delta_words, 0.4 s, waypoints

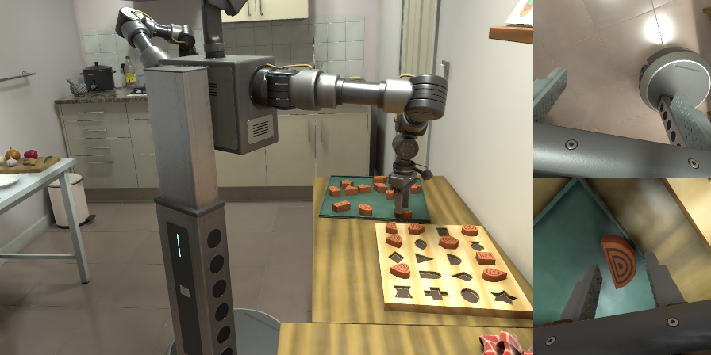R 417 608 1356, 1 100 0, -63 0 -78, 46. L -352 337 2019, 0 100 0, 76 0 -65, 110. Base. Camera 1433, -2 34 94, 100 5 0

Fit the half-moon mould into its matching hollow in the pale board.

R down 13 tipaway 0 L right 0 B500500500
